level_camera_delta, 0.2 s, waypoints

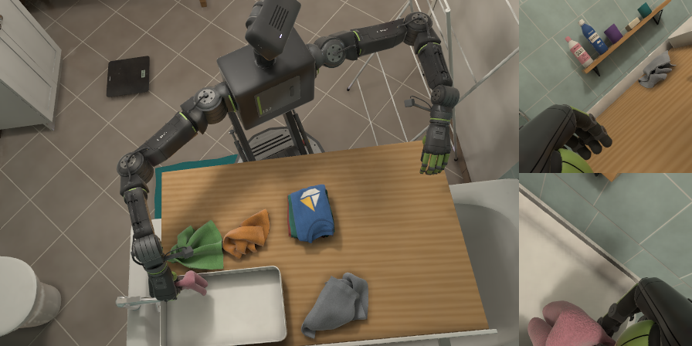R -394 1248 144, -1 99 14, 8 14 -99, 5, tips 15 32 125, 22 51 126, 9 52 126, -13 48 122, -28 49 109. L 400 1263 520, -10 90 -42, 20 44 88, 45, tips 15 -17 124, 21 -77 125, 4 -77 125, -12 -77 122, -27 -79 110. Base. Camera 2248, -10 92 38, 99 11 0

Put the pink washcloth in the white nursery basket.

R501516498505500500496t505543478i496475488m496486493r500499500l500500500 L500500500500500500499t500500500i500499500m501501500r500499499l500500500 B500500500
